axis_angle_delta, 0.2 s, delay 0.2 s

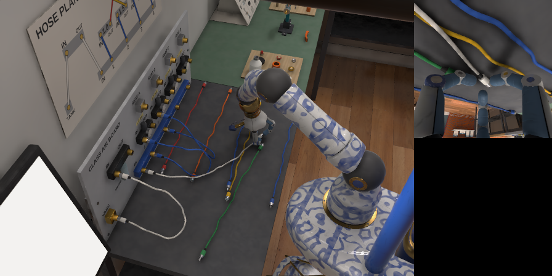R 467 -241 813, -18 -23 -96, 32 -93 17, 27, tips 0 -21 132, 18 11 132, -18 10 133. Base. Camera 30 853 2029, 37 -58 -72, -85 -52 -1

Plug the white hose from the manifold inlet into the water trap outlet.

position: 0.0 0.0 -0.8; thumb: 0.0 0.0 0.0; index: 0.0 0.0 0.0; middle: 0.0 0.0 0.0
base: 0.0 0.0 0.0
